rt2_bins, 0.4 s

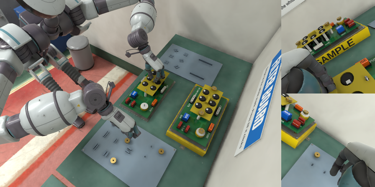R 793 -214 935, 0 0 -100, 100 -1 0, 34, tips 23 21 139, 23 96 140, 9 54 92. L 725 167 902, 7 -1 -100, -100 -3 -7, 6, tips 22 -43 153, 34 -69 155, 9 -70 154. Base. Camera 1031 -477 1721, -31 50 -81, 84 54 2

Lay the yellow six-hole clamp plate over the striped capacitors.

0 128 128 128 128 128 128 182 128 128 128 128 128 128 128 128 128 128 128 124 128 128 128 255 128 128 128 128 128 128 128 128 128 128 128 128
